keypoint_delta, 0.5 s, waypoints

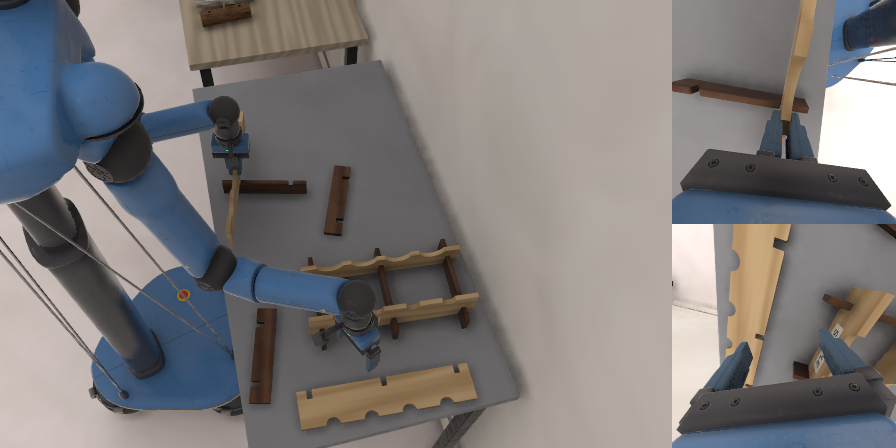R 73 1261 482, 5 100 -7, -61 8 79, 94. L -253 1272 1002, -1 100 0, -100 -1 0, 12. Base. Camera 1383, 2 84 54, 100 -2 0

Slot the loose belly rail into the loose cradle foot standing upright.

R524521441459506494523493529 L500524500513500500489500500 B500500500
